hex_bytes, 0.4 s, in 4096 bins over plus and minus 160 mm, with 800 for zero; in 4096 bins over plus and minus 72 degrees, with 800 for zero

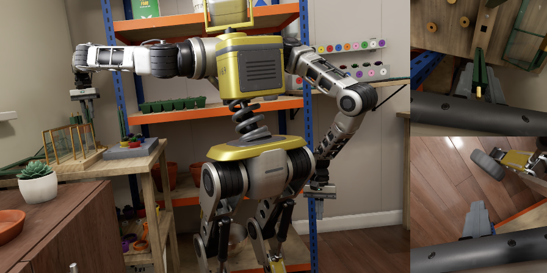R 374 505 963, -7 99 -12, -95 -3 32, 0. L -525 60 1225, 0 100 0, -100 0 -2, 18. Base. Camera 1033, -2 17 99, 99 10 0

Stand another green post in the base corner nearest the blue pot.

800800800800800800FF5A4B6A2557800800800EDA800800800
